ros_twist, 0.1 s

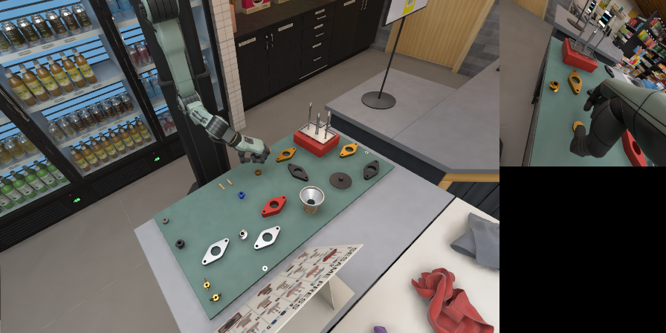R 399 211 908, 0 1 -100, 16 99 1, 22, tips 22 28 128, 22 85 131, 8 53 89, -14 49 80. Base. Camera 1157 55 1685, -68 12 -72, 27 96 -10

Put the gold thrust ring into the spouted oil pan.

twist: {linear: {x: 0.054, y: 0.012, z: 0.004}, angular: {x: -0.04, y: 0.00, z: -0.20}}
gripper: {position: 0.022}
thumb: {thumb_x: 0.000, thumb_y: 0.000, thumb_z: 0.000}
index: {index_x: 0.000, index_y: 0.000, index_z: 0.000}
middle: {middle_x: 0.000, middle_y: 0.000, middle_z: 0.000}
ring: {ring_x: 0.000, ring_y: 0.000, ring_z: 0.000}
cmd_vel: {linear: {x: 0.000, y: 0.000}, angular: {z: 0.00}}
